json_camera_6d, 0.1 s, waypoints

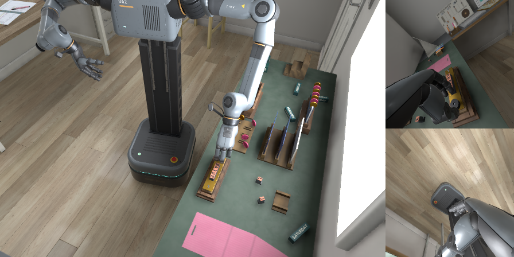R -422 -264 1300, 91 33 25, -37 39 84, 96, tips 17 -13 122, 29 106 123, 6 107 125, -18 107 121. L 113 103 1169, -2 68 74, 22 -72 66, 36, tips 16 -21 124, 26 -73 125, 6 -73 124, -13 -41 66. Base. Camera 1009, 2 -67 -74
{"right": {"position": [-0.422, -0.264, 1.300], "rotation": [-0.184, 0.858, -0.480, -0.375, 0.390, 0.841], "gripper": 0.096, "thumb": [0.017, -0.013, 0.122], "index": [0.029, 0.106, 0.123], "middle": [0.006, 0.107, 0.125], "ring": [-0.018, 0.107, 0.121]}, "left": {"position": [0.113, 0.103, 1.169], "rotation": [-0.975, -0.180, 0.133, 0.223, -0.715, 0.662], "gripper": 0.036, "thumb": [0.016, -0.021, 0.124], "index": [0.026, -0.073, 0.125], "middle": [0.006, -0.073, 0.124], "ring": [-0.013, -0.041, 0.066]}, "base": [0.000, 0.000, 0.000]}

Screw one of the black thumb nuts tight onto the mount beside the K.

{"right": {"position": [-0.422, -0.264, 1.300], "rotation": [-0.177, 0.855, -0.488, -0.380, 0.398, 0.835], "gripper": 0.096, "thumb": [0.017, -0.013, 0.122], "index": [0.029, 0.106, 0.124], "middle": [0.006, 0.107, 0.125], "ring": [-0.018, 0.107, 0.121]}, "left": {"position": [0.114, 0.105, 1.168], "rotation": [-0.989, 0.092, -0.111, -0.143, -0.734, 0.664], "gripper": 0.036, "thumb": [0.016, -0.021, 0.123], "index": [0.026, -0.074, 0.124], "middle": [0.006, -0.073, 0.125], "ring": [-0.013, -0.041, 0.066]}, "base": [0.000, 0.000, 0.000]}
